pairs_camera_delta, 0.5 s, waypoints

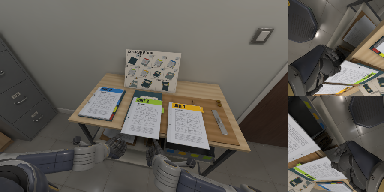R 57 244 579, -16 -44 89, 5 89 45, 26, tips 15 26 124, 21 67 126, 4 67 125, -12 68 121, -28 70 109. L -121 220 602, 49 -36 79, 13 -87 -47, 26, tips 15 -26 124, 21 -67 125, 4 -67 125, -12 -68 122, -28 -70 109. Base. Camera 596, 0 -75 -66

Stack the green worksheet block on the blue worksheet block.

R: position x=-11 y=-32 z=+36 rotation rx=+0.0 ry=-0.6 rz=+0.1 grip=+1 thumb thumb_x=+0 thumb_y=-1 thumb_z=+1 index index_x=+0 index_y=+0 index_z=+0 middle middle_x=+0 middle_y=+1 middle_z=-1 ring ring_x=+0 ring_y=+0 ring_z=+0 little little_x=+0 little_y=+0 little_z=+0 | L: position x=+29 y=-26 z=+30 grip=+1 thumb thumb_x=+0 thumb_y=+0 thumb_z=+0 index index_x=+0 index_y=+0 index_z=+0 middle middle_x=+0 middle_y=-1 middle_z=+0 little little_x=+0 little_y=-1 little_z=+0 | base forward=+0 left=+0 turn_left=+0.0
